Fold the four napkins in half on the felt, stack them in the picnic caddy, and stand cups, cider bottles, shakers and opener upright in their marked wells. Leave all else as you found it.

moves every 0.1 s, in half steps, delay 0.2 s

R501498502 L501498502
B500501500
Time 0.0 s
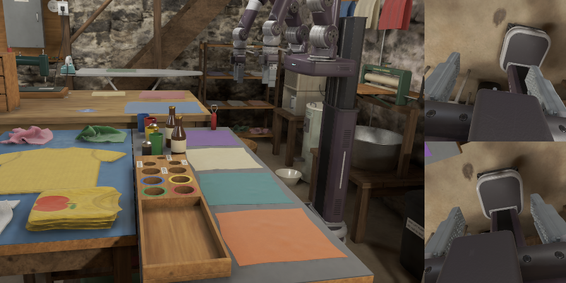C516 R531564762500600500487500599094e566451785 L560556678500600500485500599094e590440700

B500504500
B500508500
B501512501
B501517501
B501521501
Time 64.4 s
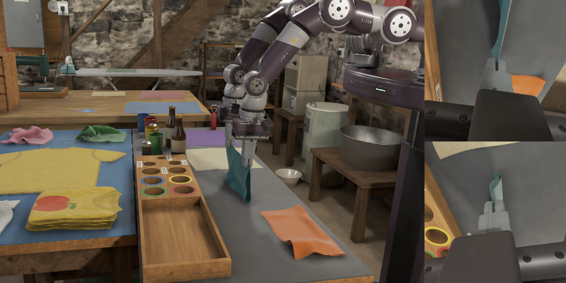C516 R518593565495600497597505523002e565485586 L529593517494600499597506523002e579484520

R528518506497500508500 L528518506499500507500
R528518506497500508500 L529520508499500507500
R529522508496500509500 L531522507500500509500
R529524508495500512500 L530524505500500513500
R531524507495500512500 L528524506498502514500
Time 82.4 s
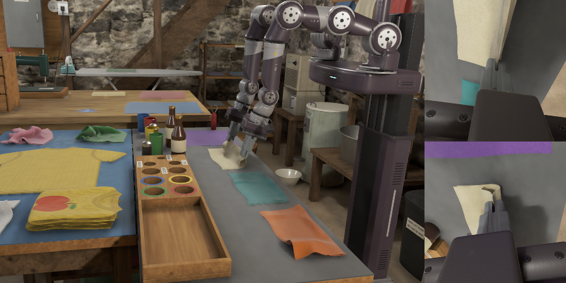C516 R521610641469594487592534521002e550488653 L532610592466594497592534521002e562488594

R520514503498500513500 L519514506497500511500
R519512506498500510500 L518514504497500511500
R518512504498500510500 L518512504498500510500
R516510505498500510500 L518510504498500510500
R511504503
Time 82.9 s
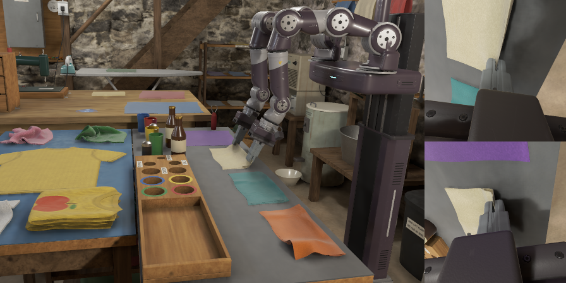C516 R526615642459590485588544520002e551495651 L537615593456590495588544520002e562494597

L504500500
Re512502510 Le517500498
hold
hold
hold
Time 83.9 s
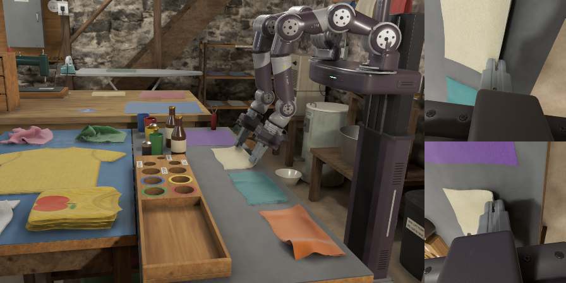C516 R528616643456588484586547520018e552496651 L540616594453588494586547520020e564496598

R519486506497498499500 L520486503504502498500
R521480505494498497500 L522482504506504499500
R518478504495498494500 L520480503507504496500
R513480502498498492503 L513478502506502495503
R505480502502498490500 L503478501504500491500
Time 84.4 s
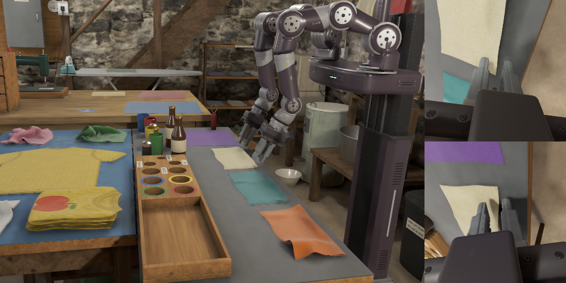C516 R533612644458589482587546520020e552492652 L545612594454589498587545520020e565492596

R500478500504500487503 L500480500502500486503
R495478498508500485500 L495478498500500482500
R491478496508500485500 L490476498500500482500
R485476492507500483500 L483476498500500482500
R479478491509500482505 L478478498499500480505
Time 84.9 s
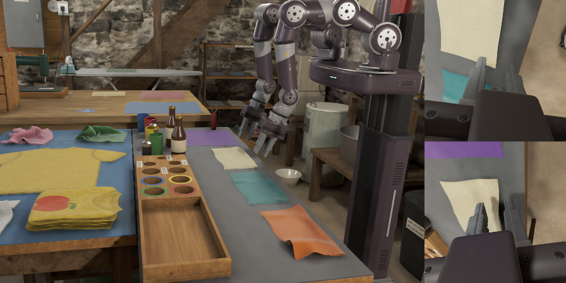C516 R533607644469594485591534522026e553483653 L545607594465594500592534520026e566482595

R471480488509502482500 L470478495499500480500
R466482486508502485500 L464480496500500482500
R461484486509502486500 L460484496501498484500
R460486485506500486504 L456488494499498485504
R458490484506500486500 L455490492499498485500
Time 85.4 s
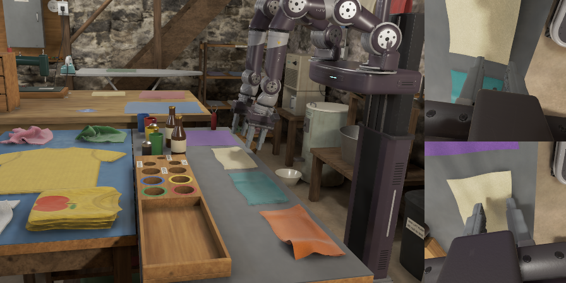C516 R525602641484598492596518523031e552478654 L536601593482598500596517521031e566478594

R457492482505502488500 L455492492500498487500
R455494483506502490500 L453494493499498489500
R458496484504500491500 L456496494500498491500
R476496492 L474496498
R495496498500500500503 L493498499500500500503
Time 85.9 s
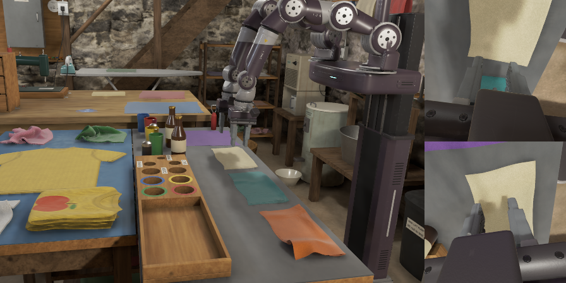C516 R513599636496600498597505523035e549484653 L523599591495600499597505522035e563484593

hold
hold
hold
hold
hold
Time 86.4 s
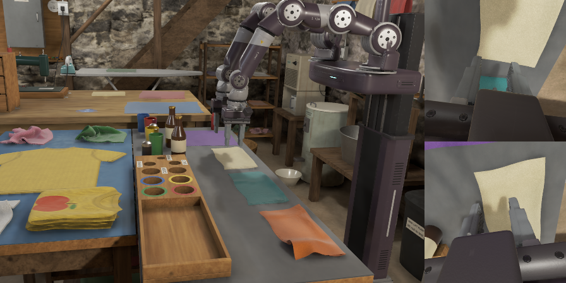C516 R511599635497600498597504523038e549485653 L521599591496600500597504523038e563484592

B500494500
B500483500
B500470500
B500459500
B500450500
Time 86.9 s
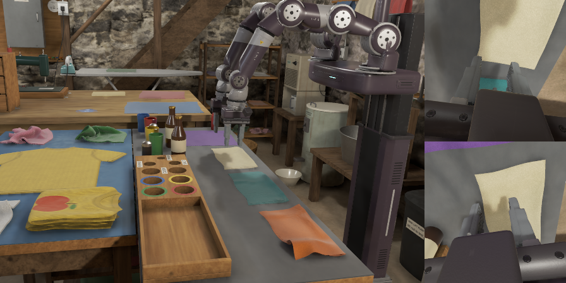C516 R510599639497600499597504523038e547485660 L520599594496600500597504523038e561484599

B500444499
B500440499
B501437500
B501437500
B500440500
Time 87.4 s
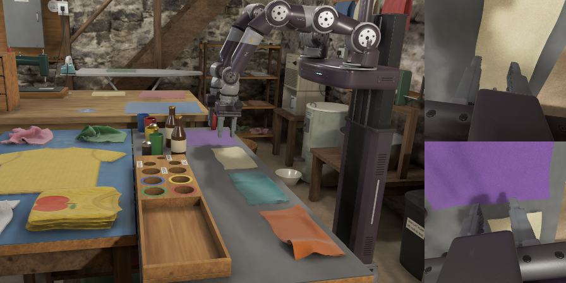C516 R503599669497600498597504523038e540485690 L513599624496600500597504523038e554484630

B500445500
B500452499
R503498496 B500463499
B500473500
B500485500
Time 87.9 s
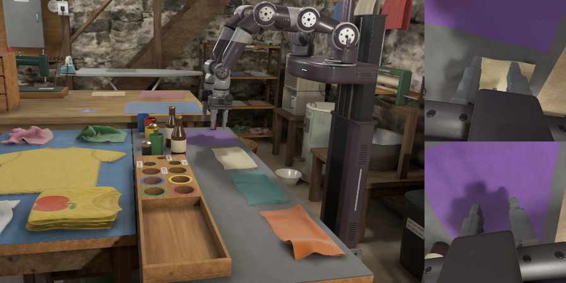C516 R496599699497600498597504522038e534485718 L506599655496600499597504522038e548484657

hold
hold
hold
hold
hold
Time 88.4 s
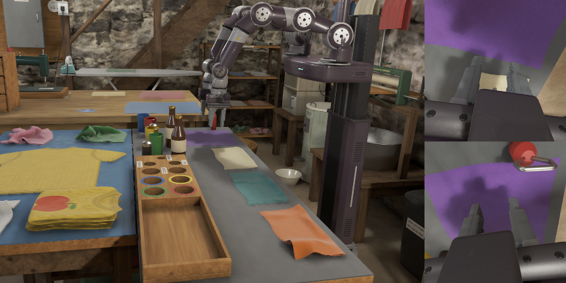C516 R495599704497600498597504522038e533485722 L505599659496600500597504522038e547484661

R499514507501500497500 L495512507501500497500
R496530509502500495500 L487528509501500493500
R491540505503500496500 L482542505
R487546500 L481546499499500498500
R487544496502500499500 L484544495500500500500
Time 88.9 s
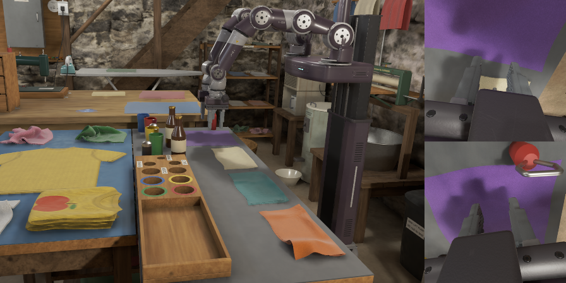C516 R494604705499600499597501522038e531491722 L503604661500600500597500522038e545493662

R487536496500500500500 L487536496
R492518497 L495520498
L500504500
hold
R503498501
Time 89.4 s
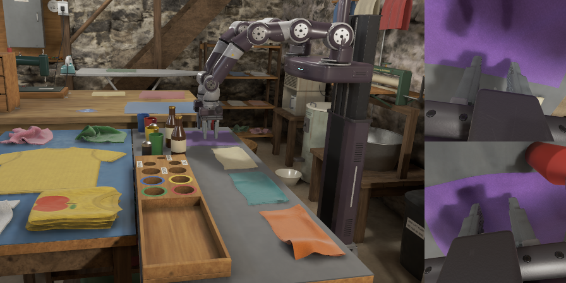C516 R490613704500600500597500523038e530501722 L499613660500600500597500522038e544503661

R503500501
R503506501 L502506499
R503512501 L502512499
R503516501 L502516499
R504518500 L502518499
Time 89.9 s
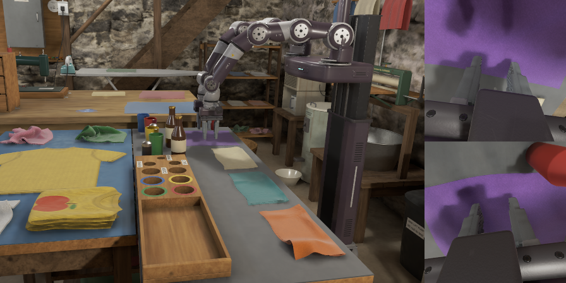C516 R491614704500600500597500523038e530503722 L499614660500600500597500522038e544504661

R504518500 L503518501
R502516499 L503514501
L503508501
R503506501500500500497
L502502499500500500497
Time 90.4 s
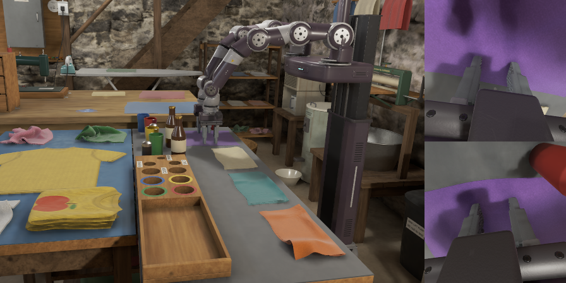C516 R491618704500600500597500523038e531507722 L499619660500600500597500522038e545509661

hold
hold
hold
R503504501
R503504501500500500494 L503502501500500500494
hold
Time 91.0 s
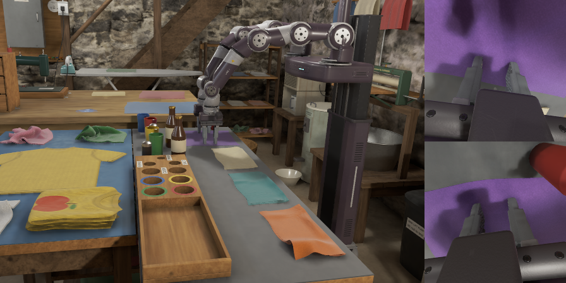C516 R491618704500600500597500523035e531507722 L499619660500600500597500522035e545509661

hold
hold
R503504501500500500493 L503502501500500500493
hold
hold
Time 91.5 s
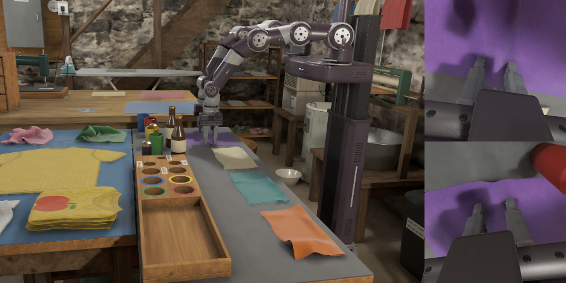C516 R491618704500600500597500522023e531507722 L499619660500600500597500522023e545509661

R503504501500500500493 L503502501500500500494
hold
R503504501500500500494 L503502501500500500493
hold
R504504503500500500496 L502502499500500500497
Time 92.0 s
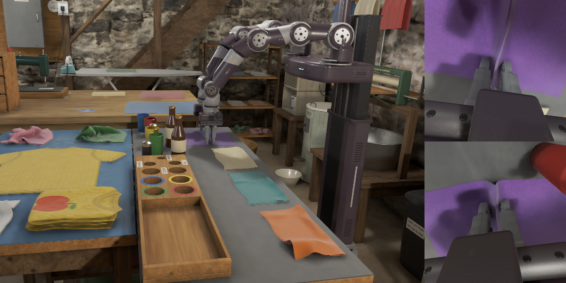C516 R491618704500600500597500522011e531507722 L499619660500600500597501522010e545509661

hold
R503504501500500500503 L504502500500500500503
R503504501500500500495 L504502500500500500495
hold
hold
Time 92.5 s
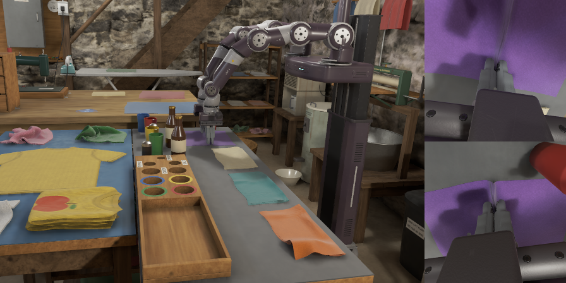C516 R491618704500600500597500522002e531507722 L499619660499600500597501522002e545509661

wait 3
R504492503 L502490499
R501478502 L502476499
R500468500 L500466500
R500462500 L503462501
R498460501 L500460500
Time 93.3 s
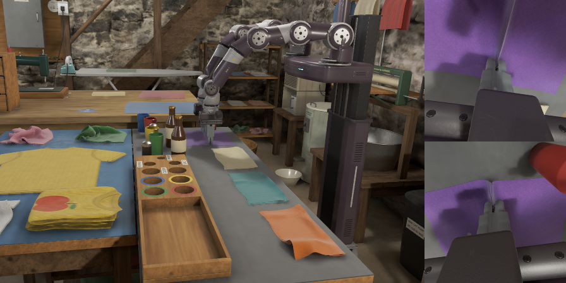C516 R490616704500600500597500522002e531503722 L499616659500600500597500522002e545504661

R496456500 L497456499
R495454498 L496454497
R494452497 L495452496
R492454493 L495454494
R490454489 L493454490499502498500
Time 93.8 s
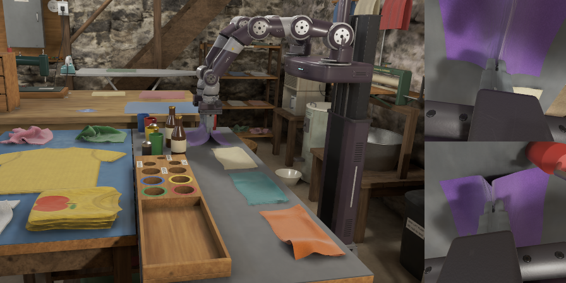C516 R489604704500600500597500522002e531493722 L498604659499600500597501522002e545494661

R486458487 L493458486
R485460485 L490460485500500500500
R487464484 L490464485
R488468486 L492468484
R489472488 L493472486500498500500
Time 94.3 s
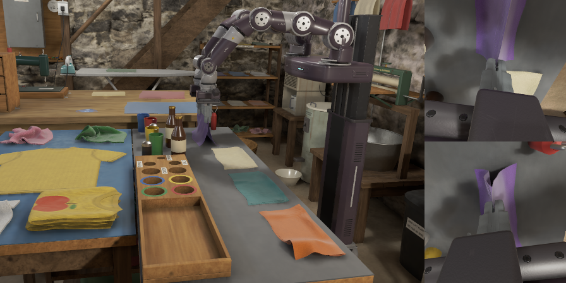C516 R485593700500600500597500522002e532488721 L495593656500600500598500522002e546487659

R492478489 L494478489
R499494494498500501500 L502492495499500503500
R510508502497500504500 L511508499
R516516505498500505500 L515516503500500504500
R518516504498500505500 L518516504500500504500
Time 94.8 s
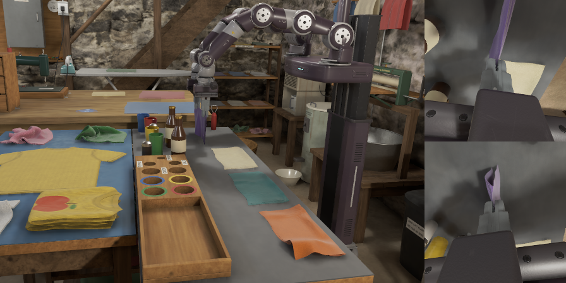C516 R483589697499600499597501522002e532487721 L493588653499600500597501522002e546485657

R518516504498500505500 L520516503498500505500
R521518505498500505500 L521518505499500507500
R523518506497500506500 L523518506499500507500
R526518507497500506500 L525518505499500507500
R529518508497500506500 L528518506500500509500
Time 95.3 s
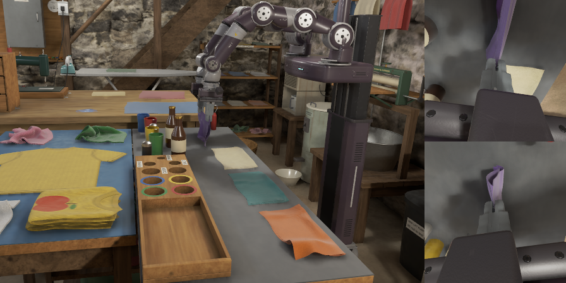C516 R488594698494600497597506522002e534485720 L498594654494600499597506522002e547483658

R527518508496500509500 L529520508500500509500
R529522508496498509500 L529522508498500510500
R529524508494498510500 L531524507499500512500
R529524508495500512500 L528524506500502513500
R529522508495500512500 L528524506500502513500
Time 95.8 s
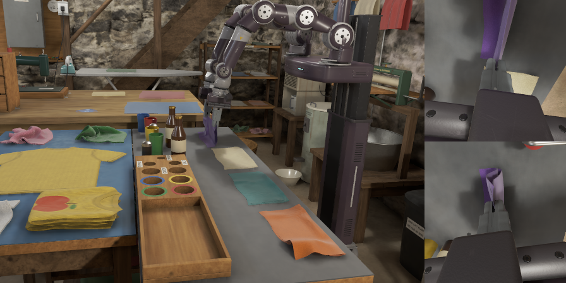C516 R495600700487599493596514523002e535484720 L505600656486599499596514522002e548482659

R529524508495500512500 L531524507500500513500
R529524508493500513500 L531522507498500514500
R529522508493498513500e512518501 L528522506498500514500e497508504
R526520507496498513500e508512503 L527520504498500513500e497518504
R526518507498500513500e508520494 L525518505498500513500e499512503
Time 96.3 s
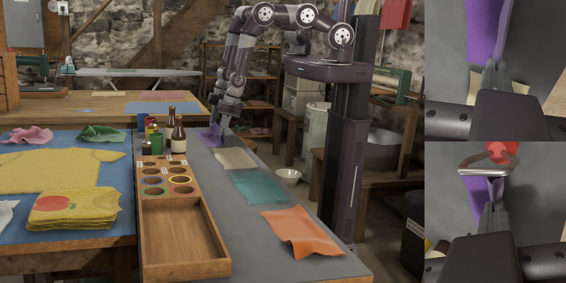C516 R502607702476596487594526522002e537486719 L512607657473596498594527522002e548485660

R523518506498502513500 L523518506498500513500
R522516507498500513500 L523518506498500513500
R522514507498500513500 L522516504496500513500
R522514507499500512500 L521514505497500511500
R519514506499500512500 L520512503498500510500
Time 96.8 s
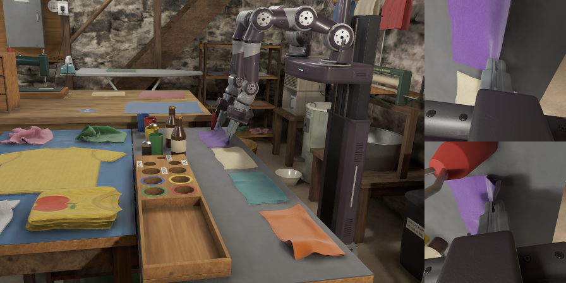C516 R508612703465592484590538521002e539491717 L519612659462592496590538521002e548491662

R518512504498500510500 L520512503498500510500
R518510504497500508500 L517510502497500508500
L510506502
R504500503499500503500
L503498501498500501500
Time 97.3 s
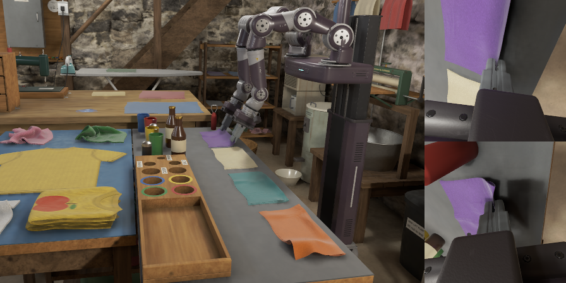C516 R513616704457589483586546520002e540496715 L523616660454589494586546520002e548496664

hold
hold
R508496503500502500510 L507496501500500500510
R513494504500502500518 L514494502500500500518
R516492505 L517492502
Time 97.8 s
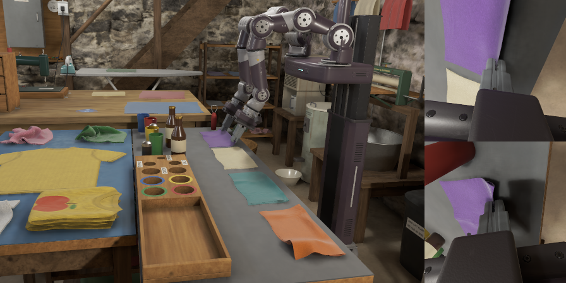C516 R513616704456588483586547520002e541496715 L524616660454588494586547519003e548496664

R518490504500498500500 L518492504
R521486505496496497500 L521486505504502500500
R522480507492496493500 L522480504508502498500
R516482505494498489500 L515482503507502492500
R507488501502498486505 L508488503504502487505
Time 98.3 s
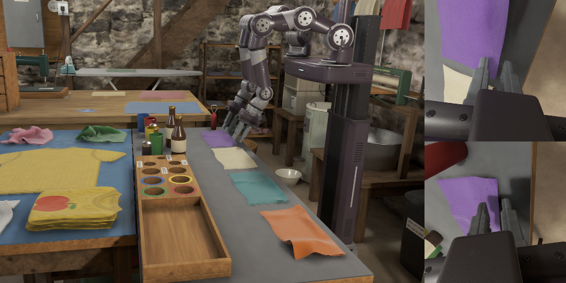C516 R518613706458589481587546520020e541493717 L528613661454589496587546520020e549493663

R503494501506500481500 L503492501501500481500
R500494500509500479504 L502494499501500477509
R500494500511500478500 L500494500500500475500
R500494500513502477503 L500494500500498475512
R500496500513502477500 L498494501500498475500
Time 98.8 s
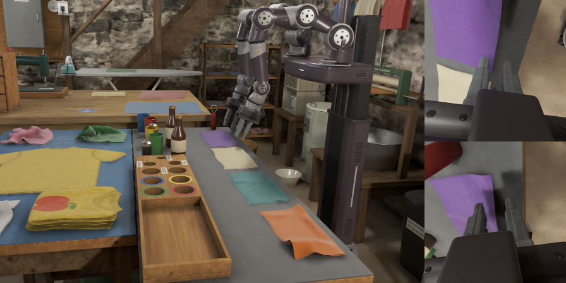C516 R519611706473595484593530522029e540487718 L530611661469595499593531520020e549486662

R499496498511502478503 L497496499500498475506
R497496499512502480500 L496498500501500477500
R496498500511502483500 L498498501501500479500
R496500497508500485500 L497498499500498482500
R498498496507500487500 L497498499500498487500
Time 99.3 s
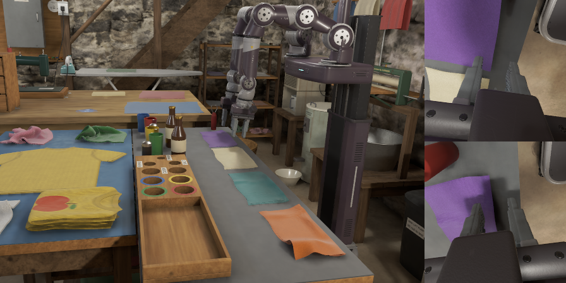C516 R518610706492600496597509523035e538486717 L529610661491600500597508522035e548485662

L500498500500500491500
R500498500501500497503 L500498500499500498503
R501498502500500500500
L501498502500500500500
hold
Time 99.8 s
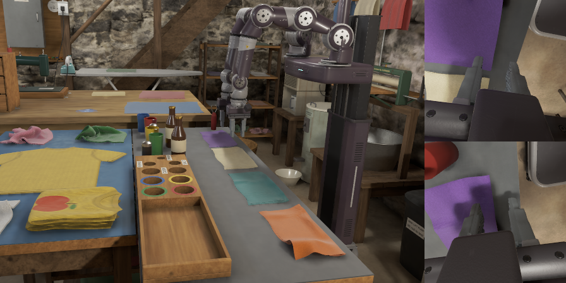C516 R518610705500600500597500523038e538487717 L528610661500600500597500523038e548486662

hold
hold
R500504500 L502504499
R500508500 L500508500
R498512501 L498512501
R498514501 L498512501
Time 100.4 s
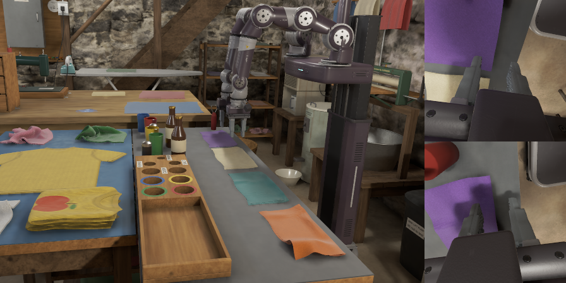C516 R517611705500600500597500523038e537488717 L528611661500600500597500523038e547487662

R497514499 L500514500
R498516501 L500516500
R500518500 L501518502
R500518500 L503518501
R503514501 L503514501
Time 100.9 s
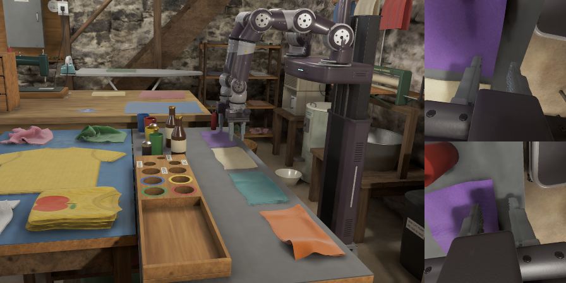C516 R516616706500600500597500523038e537493716 L527615661500600500597500523038e546492662

R500510500 L500510500
R496504500 L496504500
R493500499 L492500497
R495502498 L492500497
hold
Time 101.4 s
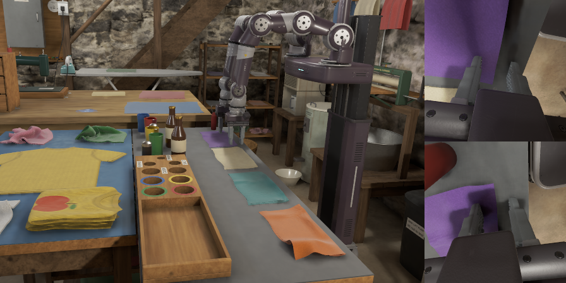C516 R516618705500600500597500523038e536496717 L526618661500600500597500522038e546494662

hold
hold
R497500499 L498500501
R495500498500500500494 L496500500500500500494
R495502498 L495500498
R495502498499500498492 L497500499500500500493
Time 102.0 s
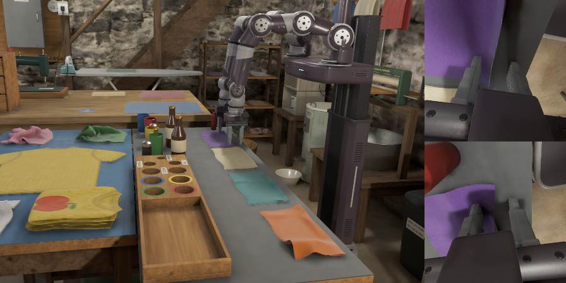C516 R515618705499600500597501523038e536496717 L525619661500600500597500523038e546495661

R495502498 L496500500
R496502500500500500494 L496500500500500500494
R493502499 L495500498
R495502498500500500492 L495500498500500500494
R493502499 L493500499
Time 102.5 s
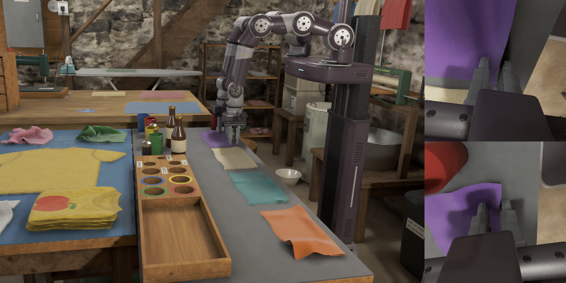C516 R513618705500600500597500523019e535497717 L524619660500600500597500523019e546495661

R495502498500500500497 L495500498500500500494
R493502499 L495500498500500500494
R495502498 L496500500500500500504
R497502499 L496500500
hold
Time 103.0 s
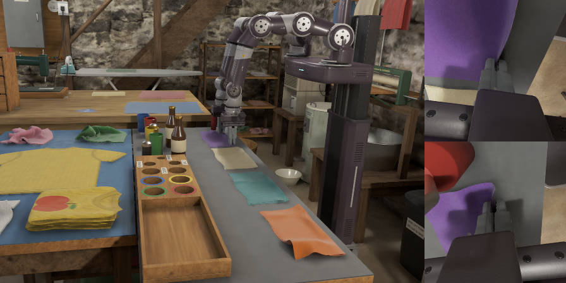C516 R511618704500600500597500523006e535497717 L522619660500600500597500523006e546496661

hold
R500502500500500500495 L500500500501500502495
hold
hold
hold
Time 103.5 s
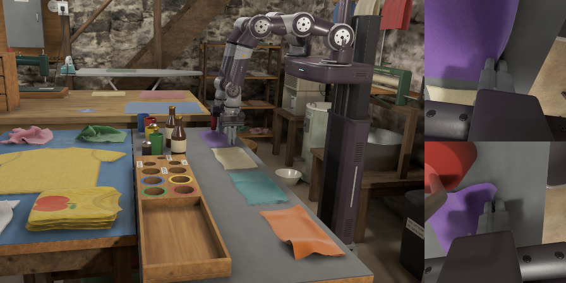C516 R511618704500600500597500523002e535497717 L522619660500600500597500523002e546496661

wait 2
R497488499 L498486501
R493474499 L493472499
R493464499 L492464497
R495460498 L492460497
R493456499 L490458498
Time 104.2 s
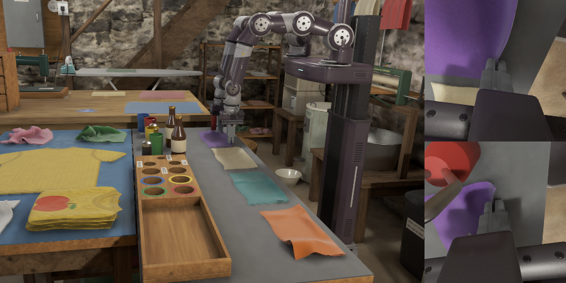C516 R509615704500600500597500523002e535493717 L520615659500600500597500523002e546492660

R490454498 L487454498
R487452496498500501500 L485450497
R484448495 L484448495498502501500
R484446495499500503500 L483448493499502503500
R484446495499502503500 L481446494500500504500
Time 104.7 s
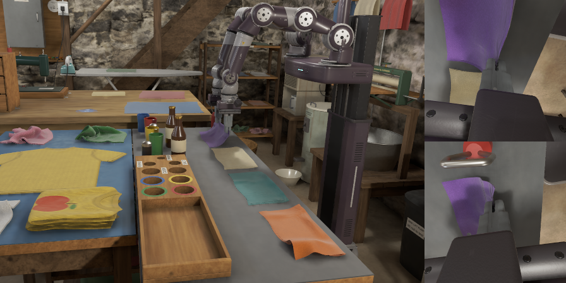C516 R506603703499600499597501523002e537483719 L516602658500600500597500522002e548481660

R482448491499502503500 L480446492
R482448491499500503500 L482448491499500503500
R481450490497498504500 L482452491499500503500
R482454491 L482454491499500503500
R482460491499500503500 L482460491500500504500
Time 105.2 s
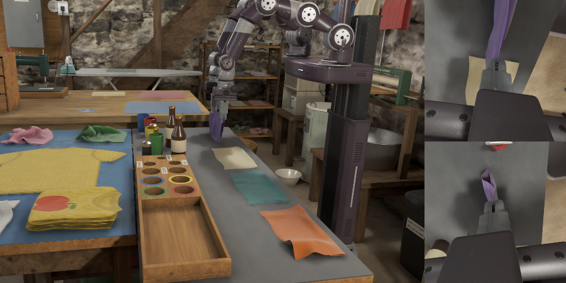C516 R501588701496600498597504522002e539473721 L511588656496600500597504522002e552472659

R482464491 L485464492
R486466491499500503500 L486466491499500503500
R487470493 L487470493
R494482497 L494482497
hold
